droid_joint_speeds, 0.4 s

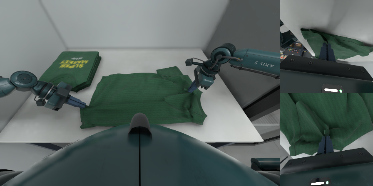R joints 90 60 -102 104 -87 72 -35, 450 -264 865, 2 16 -99, 98 -21 -1, 2. L joints 71 82 -92 111 122 -57 -80, 362 272 855, 0 -65 -76, 100 -2 1, 3. Torso joints 358. Base. Head 0 52. Camera 105 0 1279, 61 0 -79, 0 -100 0

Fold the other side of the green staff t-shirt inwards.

[-0.03, -0.08, -0.02, -0.08, -0.05, -0.01, 0.04, 1.00, -0.02, -0.04, -0.01, -0.05, 0.01, 0.01, -0.03, 1.00, 0.000, 0.000, 0.000, 0.000, 0.00, 0.00]
